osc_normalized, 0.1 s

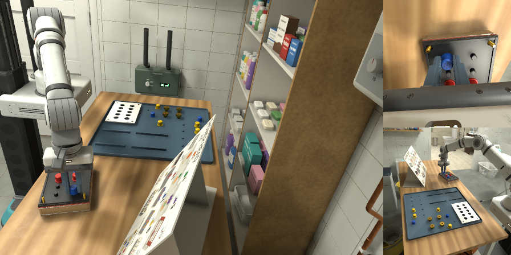R 374 -625 64, 0 -1 -100, -97 -25 0, 19. Base. Camera 643 -1196 614, 4 86 -50, 99 1 10

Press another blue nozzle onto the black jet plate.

[0.002, 0.002, -0.031, 0.000, 0.000, 0.000, 0.83, 0.000, 0.000, 0.000]
